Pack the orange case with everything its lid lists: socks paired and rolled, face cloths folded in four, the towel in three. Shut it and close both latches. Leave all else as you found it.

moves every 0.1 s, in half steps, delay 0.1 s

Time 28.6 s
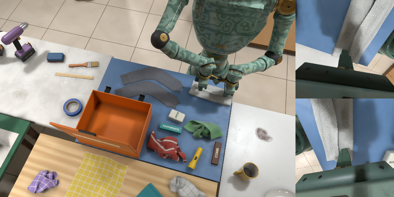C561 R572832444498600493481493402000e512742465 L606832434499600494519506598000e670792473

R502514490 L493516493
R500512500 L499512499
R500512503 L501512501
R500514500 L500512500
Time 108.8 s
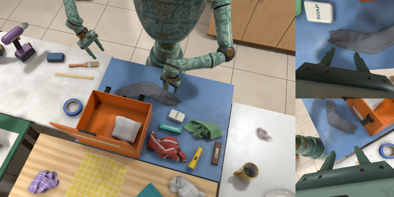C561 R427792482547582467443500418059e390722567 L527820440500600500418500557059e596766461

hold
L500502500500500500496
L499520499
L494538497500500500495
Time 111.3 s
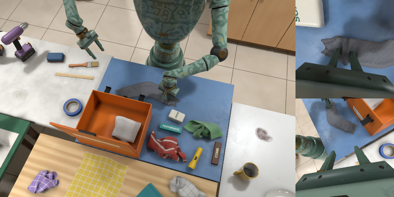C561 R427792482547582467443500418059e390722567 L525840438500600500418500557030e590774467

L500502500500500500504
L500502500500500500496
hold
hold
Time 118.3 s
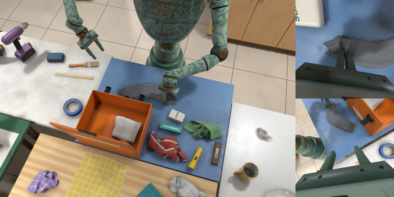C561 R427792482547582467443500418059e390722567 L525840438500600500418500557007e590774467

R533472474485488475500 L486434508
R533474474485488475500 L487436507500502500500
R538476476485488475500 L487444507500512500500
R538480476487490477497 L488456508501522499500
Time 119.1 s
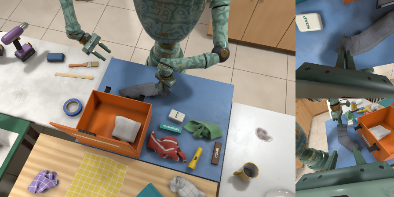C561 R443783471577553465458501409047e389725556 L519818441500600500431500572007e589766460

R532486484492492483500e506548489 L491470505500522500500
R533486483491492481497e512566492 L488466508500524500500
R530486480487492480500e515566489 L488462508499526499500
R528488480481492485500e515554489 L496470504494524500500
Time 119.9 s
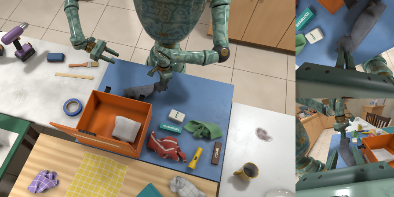C561 R455778463590527467470486406044e394746550 L516805443500600492459507591007e588760456

R523494481472492496497e518540484 L501478501486518499500
R525494483472494496500e522544485 L503478503486520499500
R525494483473494495500e527548485 L503476503489520500500
R522494482473492495500e530550483 L500476503489518500500
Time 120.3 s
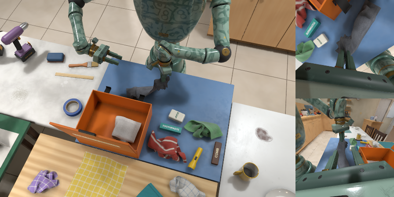C561 R461777459593517468475466409041e398755547 L516800444498598482473516595006e589759455

R522494482472492496500e535550481 L500478503486518499500
R522494482472494496500e537548482 L501478501486520499500
R523494484472494496500e540546479 L500476503489520500500
R523496484472492496500e542544475 L500478503489518500500
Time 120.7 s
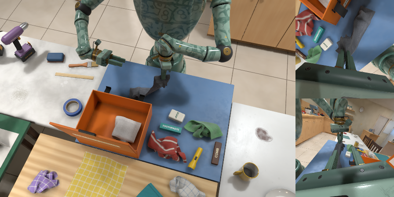C561 R465776455595507471478448417041e406766543 L516795444495596473487526596006e590757455

R523496484473494498500e542540475 L501478501486516499500
R525498485472496502500e542538480 L503478500486514499500
R524500488473500506500e539532486 L503480500487510498500
R523502490474500508500 L503480500487508498500
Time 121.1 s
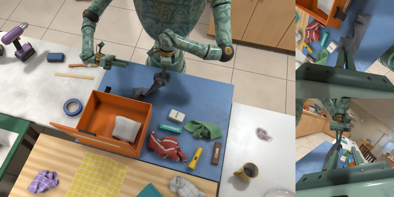C561 R470775451597500475481432430041e415775538 L517790444491593465500535593006e592756454

R522502488471500507500 L503480500486508499500
R523502487471500507500 L503482500486508499500
R524502488473500509500 L504482499487508498500
R524502488473502509500 L504480499487508498500
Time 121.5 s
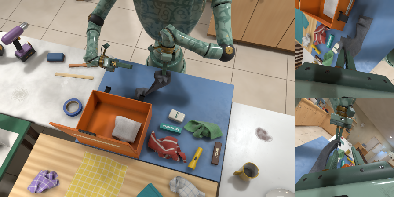C561 R476776448597500475486417446041e421779535 L517786444489589456506545589006e592754453

R522502488473502506500 L503480500486508499500
R523504490473500506500 L504480502485508498500
R524504488471500507500 L504480502486508497500
R523502487471500507500 L503480500487508498500
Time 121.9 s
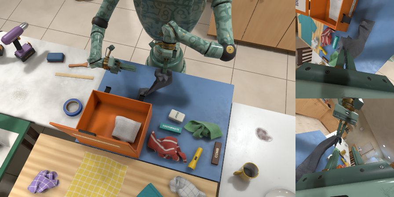C561 R481777446597500474490407465041e427782532 L518782444487584447512554583006e593752452

R522502488473500509500 L503480500487508498500
R523502490473500509500 L503480500486508499500
R520502489476500506500 L503482500489508500500
R512500495 L501490501493504498500
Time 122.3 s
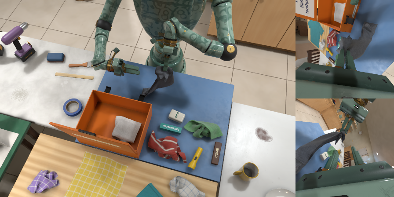C561 R486777443597500475497401486041e432784529 L519777444485578440518562576006e593751452

hold
hold
L500498500
hold
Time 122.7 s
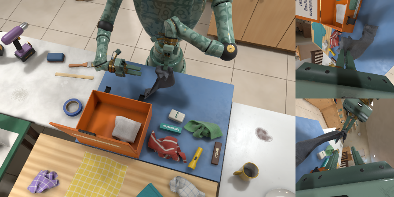C561 R487777442597500475498400491041e434785528 L519776444484577438520564574006e593750451

hold
hold
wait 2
R501500501499500501500
hold
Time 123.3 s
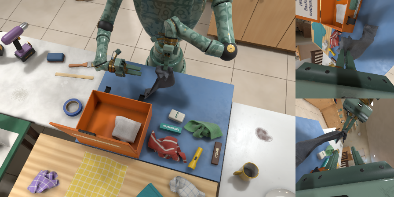C561 R487777442597500475498400491041e434785528 L519776444484577438519564574006e593750451

hold
R500498500
R500498500500500500509
R510504499497500500500
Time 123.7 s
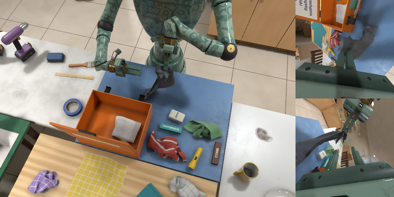C561 R487777442597500475498400492046e434785528 L519776444484577438519564574006e593750451

R526510498494500500511
R535514497493500501500 L503498500
R540514496494500503511
R538516497494500503500
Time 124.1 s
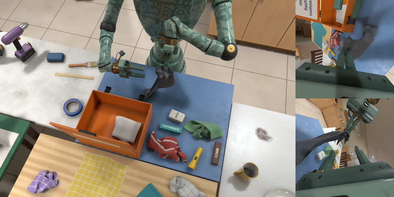C561 R493780441597500475499400496072e437786528 L519776444484577438519564574006e593750451

R538514497491502503500
R535510497
R531504495
R530500494
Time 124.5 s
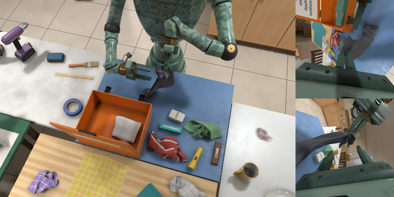C561 R501783440597500474500400500072e443788527 L519776444484577438519564574006e593750451

R529500493
R530500491
R529500493
R530500494
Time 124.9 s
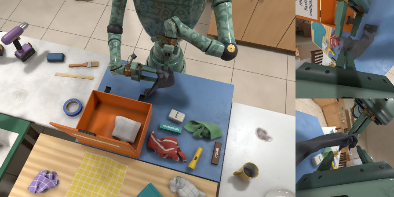C561 R508783438597500474500400500072e448789525 L519776444484577438519564574006e593750451

R530498494
R529498493
R529500493
R529500493
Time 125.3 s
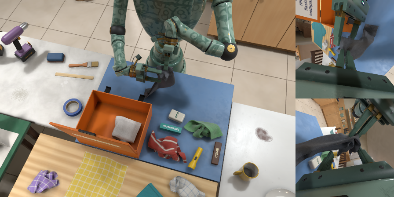C561 R514783437597500474500400500072e452789523 L519776444484577438519564574006e593750451

R530498494
R523500495
hold
hold
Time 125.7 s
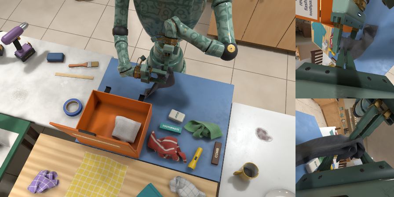C561 R520783435597500474500400500072e456789521 L519776444484577438519564574006e593750451

L499500501
hold
hold
hold
R500498500501500499497
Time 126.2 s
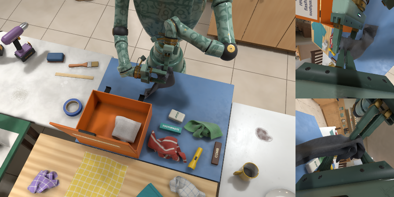C561 R520783435597500474500400500072e456789521 L519776444484577438519564574006e593750451

R499498499513500496500
R500498497526500492500
R499498496531500493500e482494492
R497496494531500493497
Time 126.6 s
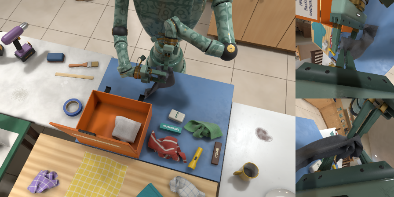C561 R520783435597500474496401486069e455789521 L519776444484577438519564574006e593750451

R499496496530498491500
R500496497530500491489
R500496500519500496500
R500494503504500499489
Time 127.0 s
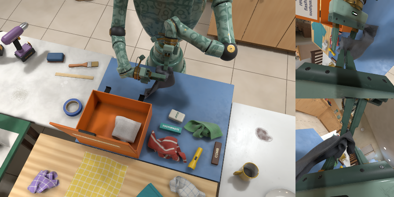C561 R519782434597500474491407464055e452787519 L519776444484577438519564574006e593750451

R500494503
R500494503499500501491
R500492503491500503500
R501492504484500504491
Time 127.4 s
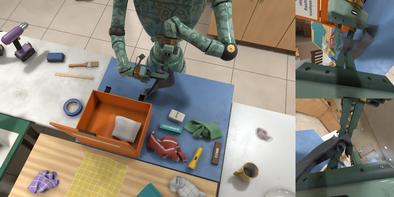C561 R519781434597500474491407465035e451787519 L519776444484577438519564574006e593750451

R501492504480500505500
R501492504480500505493
R501494504481500504500
R503496503483500505493
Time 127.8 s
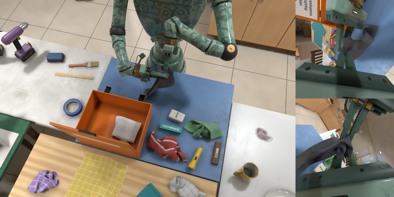C561 R519780435597500474494402479019e452788520 L519776444484577438519564574006e593750451

R503498503483500505500
R501498504483500505488
R500498503487500504500
R500500503491500503500
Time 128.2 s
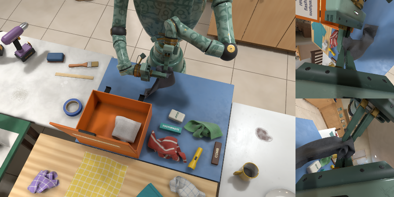C561 R520779435597500474498400492004e453788520 L519776444484577438519564574006e593750451

hold
R501500501497500500500
hold
hold
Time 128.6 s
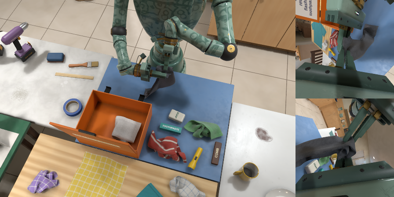C561 R520779435597500474498400495004e454788521 L519776444484577438519564574006e593750451

hold
L500496503500502500509e503506503
L503492506500502500522
L503488509
L504484513500500500512e498468486
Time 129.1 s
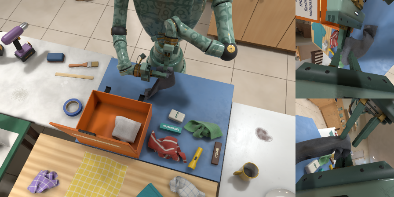C561 R520779435597500474498400495004e454788521 L519775444484577438520564574028e593750452

L510472523e497430473
L519462529501500501504e502414473
L523474516511506509500e543470499
L527492500519512515506e581532526
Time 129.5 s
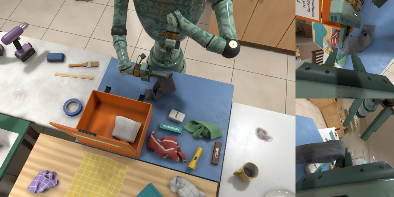C561 R520779435597500474498400495004e454789521 L521770448483576438520564574044e593738447

L532500490522514518500e593550539
L530500488522514518504
L526500487521516519500
L526498490521516519505
